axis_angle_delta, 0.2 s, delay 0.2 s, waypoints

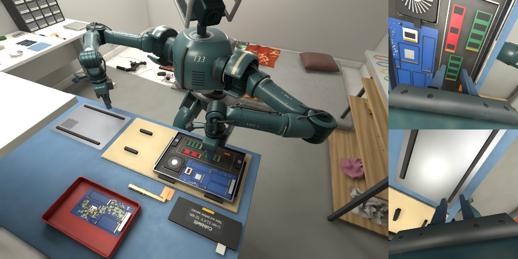R 401 -238 91, 1 0 -100, -51 -86 -1, 30. L 306 268 42, 0 0 -100, -97 -26 0, 35. Base. Camera 688 481 637, -54 -42 -73, -62 78 0

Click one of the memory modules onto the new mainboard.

right rotation: -0.51 0.22 0.84 0.2
left position: 0.0 0.0 -1.0; rotation: 0.62 0.20 0.76 0.5
base: 0.0 0.0 0.0
